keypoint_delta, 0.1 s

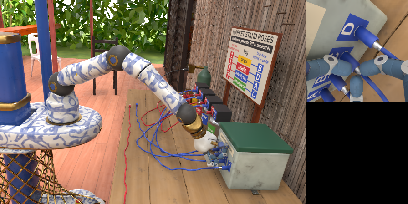R 300 530 782, 61 79 4, -79 61 -4, 13, tips 0 -16 131, 12 6 131, -12 6 132. Base. Camera 606, 3 36 93, 100 -7 0

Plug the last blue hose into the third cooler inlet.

R496500499519486501481515499t500489502i512509501m490507501 B500500500
